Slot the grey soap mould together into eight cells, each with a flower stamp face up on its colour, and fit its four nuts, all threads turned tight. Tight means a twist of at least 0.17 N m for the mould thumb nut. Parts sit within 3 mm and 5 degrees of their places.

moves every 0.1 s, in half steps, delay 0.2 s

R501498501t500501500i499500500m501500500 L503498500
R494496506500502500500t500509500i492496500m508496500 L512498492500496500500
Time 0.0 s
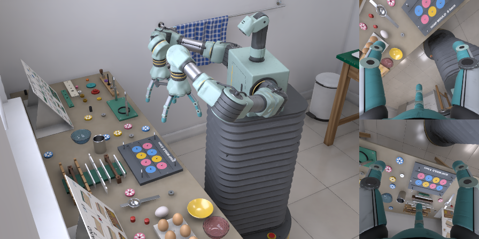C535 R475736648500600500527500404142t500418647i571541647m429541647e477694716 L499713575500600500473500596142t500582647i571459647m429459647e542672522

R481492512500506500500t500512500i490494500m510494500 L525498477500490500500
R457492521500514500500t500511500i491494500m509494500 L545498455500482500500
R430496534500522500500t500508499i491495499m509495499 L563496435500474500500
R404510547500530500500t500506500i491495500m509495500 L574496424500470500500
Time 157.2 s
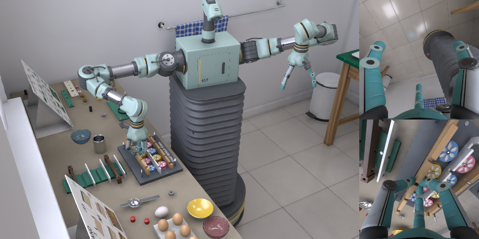C535 R451785598496600498588504547004t500484647i506504644m495504645e396709638 L626712636500600500421500438142t500582647i571459647m429459647e669678686

R503522506
R503514503496500504500
R503506503
R504502504500500500500
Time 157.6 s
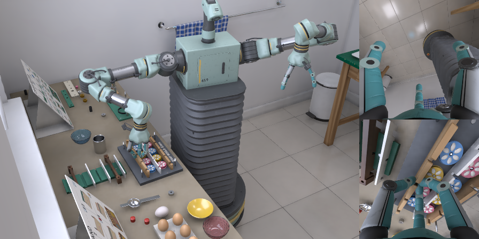C535 R451789598489599494588512546004t500484647i506504644m495504645e398712635 L627713636500600500421500438142t500582647i571459647m429459647e669678686

R504502504503500497500
R503504500506500492500
R499500496507500487500
R497500491506500486500
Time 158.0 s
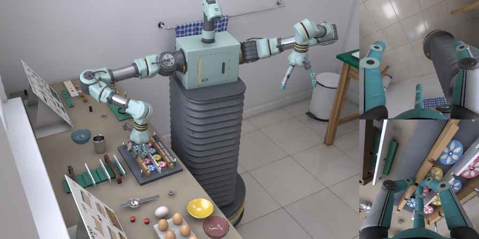C535 R451790599489599494588512546004t500484647i506504644m495504645e398713634 L627712636500600500421500438142t500582647i571459647m429459647e669678686

R499500490505500487500
R499502493t499524486i492484491m510484490
R500504497
R500504500
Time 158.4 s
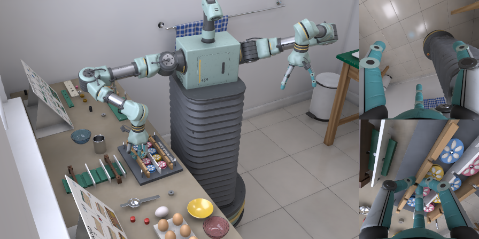C535 R451790598496600498589504546004t500484647i507504644m495504645e397711636 L626712636500600500421500438142t500582647i571459647m429459647e669678686

R499502501
hold
hold
hold
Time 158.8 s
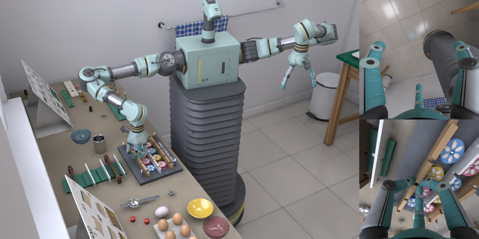C535 R451791598497600498589503546004t500484647i506504644m495504645e397710637 L627712636500600500421500438142t500582647i571459647m429459647e669678686

R499500501501498499500t500513494i495493496m506493496
R499498501t500499500i499500500m501500500
R501496501t500498500i501501500m499501500
R503492503500500500500t500497500i503501500m497501500
R501474501t500497499i503501499m496501499
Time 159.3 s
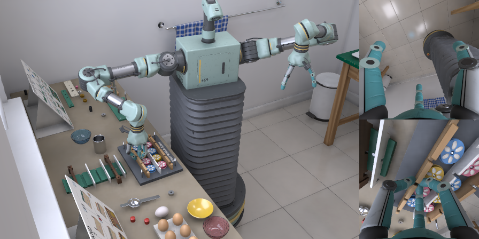C535 R451790598498600499589502546006t500483647i507505645m494505646e397710637 L627713636500600500421500438142t500582647i571459647m429459647e669678686

R497456500t500493499i509504500m490505500
R480450491t500489499i513507501m486507501
R461456482t500493500i512507502m487507501
R427472464t500498500
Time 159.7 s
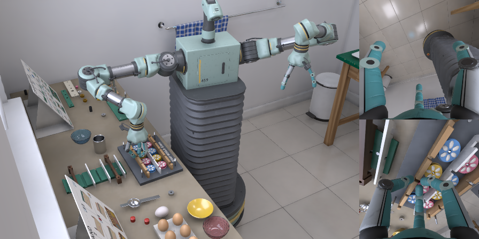C535 R451786598498600499589503546018t500477646i512507645m488507645e397709637 L626712636500600500421500438142t500582647i571459647m429459647e669678686

R402482449
R380492437501500499500
R373496433i501501500
R367498430t500501500
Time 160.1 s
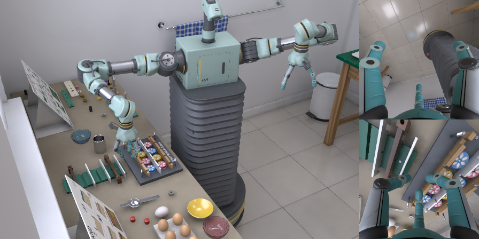C535 R438781591498600499589502546036t500473646i522513646m478513646e395704642 L627712636500600500421500438142t500582647i571459647m429459647e669678686

R366498431500498500500
R366496431
R370496433499498499500
R381498439
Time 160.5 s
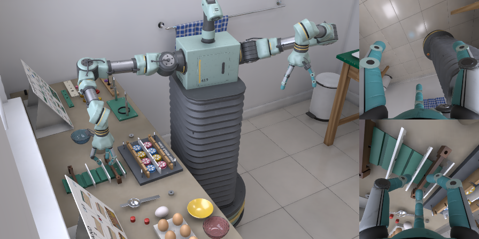C535 R414781578499600500588501547037t500474646i523513646m477513646e395702643 L626712636500600500422500438142t500582647i571459647m429459647e669678686

R393502445
R415510457
R436518467
R464524482
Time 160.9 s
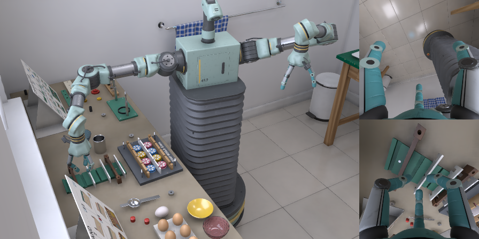C535 R393782567500600500588500547036t500474646i523513646m477513646e397708637 L626712636500600500422500438142t500582647i571459647m429459647e669678686

R483524494
R497516500
hold
R503498503500500500500
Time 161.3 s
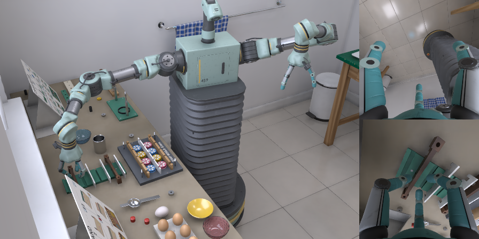C535 R386786563500600500588500547036t500474646i523513646m477513646e399714632 L626712636500600500421500438142t500582647i571459647m429459647e669678686

hold
hold
hold
R500498503
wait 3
R500506503t500503500i497498500m502498500
R500518503t500504500m503498500
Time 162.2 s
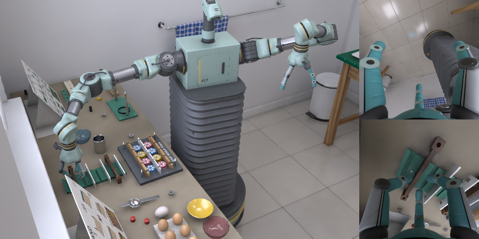C535 R386787563500600500588500547036t500474646i523513646m477513646e399714632 L626712636500600500422500438142t500582647i571459647m429459647e669678686

R500526503t500504500i497498500
R501524504t500504500i496498500m503498500
R500514503t500504500i496498500m503498500
R500506503t500504500m503498500
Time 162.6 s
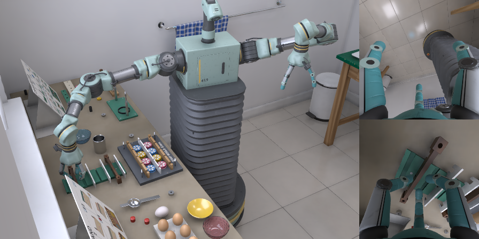C535 R386790564500600500588500547030t500477646i520512646m480512646e400715631 L626712636500600500421500438142t500582647i571459647m429459647e669678686

R499500501t500504500i496498500m503498500
Rt500504500i496498500m503498500
Rt500504500i496498500m504498500
Rt500504500i496497500
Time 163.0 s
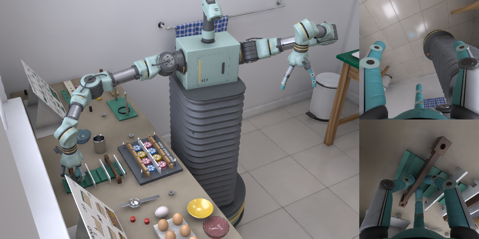C535 R386793564500600500588500547022t500482646i516510646m483510646e400716631 L626712636500600500421500438142t500582647i571459647m429459647e669678686

Rt500499500i496497500m504498500
Ri501500500m504498500
Rm504497500
Rm504497500
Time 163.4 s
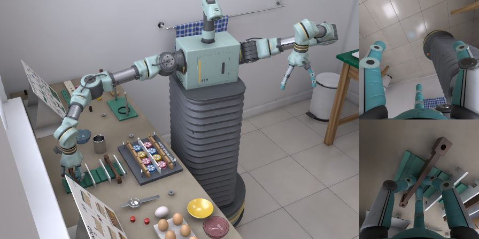C535 R385793563500600500588500547015t500484647i513508647m486508646e400716631 L626712636500600500421500438142t500582647i571459647m429459647e669678686

Ri501500500m504497500
Rm505497500
Rm505497499
Rm506496499
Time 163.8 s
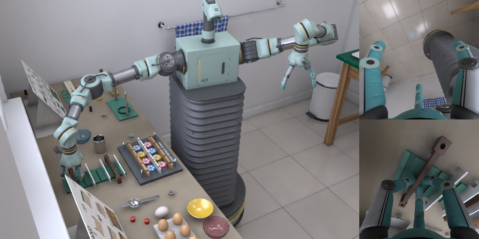C535 R386793563500600500588500547015t500482647i514508647m490506647e400716631 L626712636500600500422500438142t500582647i571459647m429459647e669678686

Rt500504498i495497497m506496496
Rt500512495i486492492m514491490
Rt500519491i479488486m520486483
Rt500519490i480489487m520486483
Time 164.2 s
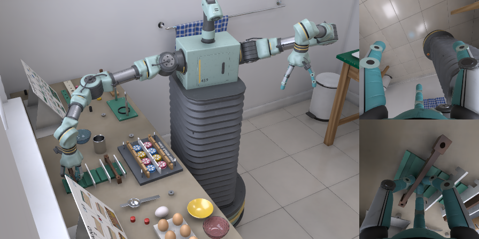C535 R386793563500600500588500547012t500482647i513508646m494505647e400716631 L626712636500600500422500438142t500582647i571459647m429459647e669678686

hold
hold
Ri483489488
hold
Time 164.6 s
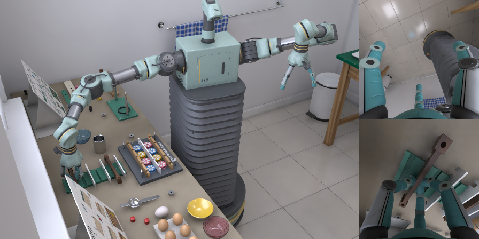C535 R385793563500600500588500547004t500485646i507505643m497505645e400716631 L626712636500600500421500438142t500582647i571459647m429459647e669678686

hold
R503494503
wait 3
R500490503
R500482503
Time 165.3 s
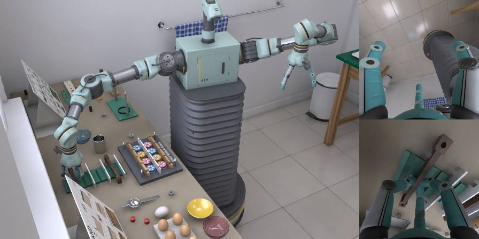C535 R386792563500600500588500547004t500485646i507505643m497505645e400716631 L626712636500600500421500438142t500582647i571459647m429459647e669678686

R500462503
R504442504
R513422505500494500500
R530418508500486500500
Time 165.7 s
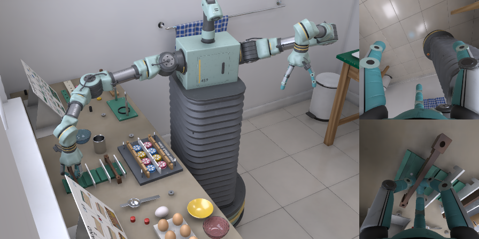C535 R385789563500600500588500547004t500485646i508505644m497505645e400715631 L626712636500600500421500438142t500582647i571459647m429459647e669678686

R560430514500470500500
R594448521499454501500
R628472527500436503500
R649486532499424501500
